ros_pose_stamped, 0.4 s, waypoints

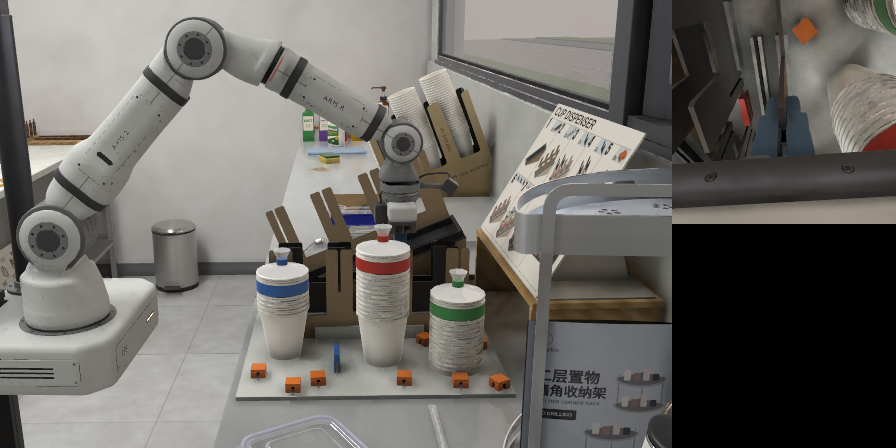R 655 55 150, 1 0 -100, 5 -100 0, 4. Camera 602 -1214 573, -5 96 -26, 100 5 -1
pose: {position: {x: 0.6546, y: 0.0549, z: 0.1496}, orientation: {x: 1.000, y: 0.026, z: 0.004, w: 0.001}}
gripper: {position: 0.0037}

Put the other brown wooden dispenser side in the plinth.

pose: {position: {x: 0.6413, y: 0.0748, z: 0.2898}, orientation: {x: 0.999, y: 0.027, z: 0.018, w: -0.001}}
gripper: {position: 0.0000}
